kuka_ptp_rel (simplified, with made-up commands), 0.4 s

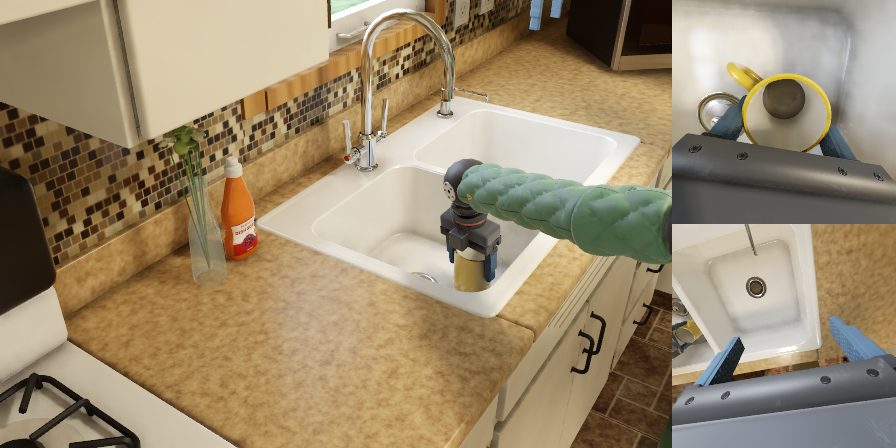R joints 101 26 -90 101 -80 93 -105, 739 32 1154, 0 0 -100, 0 -100 0, 110. L joints 57 75 -78 105 87 -68 -73, 652 500 782, -2 -20 -98, -98 18 -1, 79. Torso joints 691. Camera 185 1566 1582, 51 -68 -52, -81 -59 -2

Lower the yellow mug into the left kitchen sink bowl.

L: PTP_REL {A1 -0.63, A2 -0.42, A3 -0.16, A4 -0.61, A5 -0.35, A6 0.69, A7 -0.23}
L: GRIP(68.8)
